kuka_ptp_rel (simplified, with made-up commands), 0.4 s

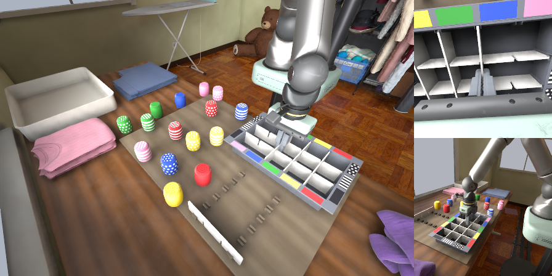R joints -23 36 12 113 -13 32 44, 442 253 51, 1 0 -100, 0 -100 0, 2. Torso joints 503. Camera 862 387 450, -49 -53 -69, -73 69 -1

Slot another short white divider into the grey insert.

PTP_REL {A1 -0.19, A2 0.57, A3 -0.23, A4 0.01, A5 -0.17, A6 -0.62, A7 0.15}
GRIP(0.0)
